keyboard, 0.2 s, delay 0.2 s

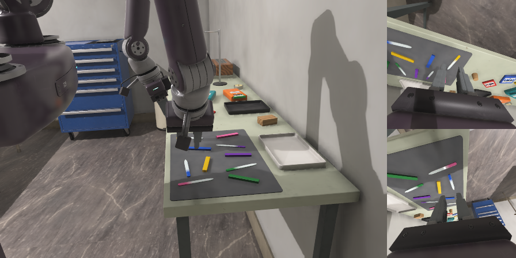R -24 278 602, -7 84 54, -100 -4 -7, 25. L -87 291 833, 35 93 9, -20 -2 98, 28. Base. Camera 385, -2 38 93, 100 5 0

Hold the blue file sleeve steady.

L> d13 s19 k1 e8 l4
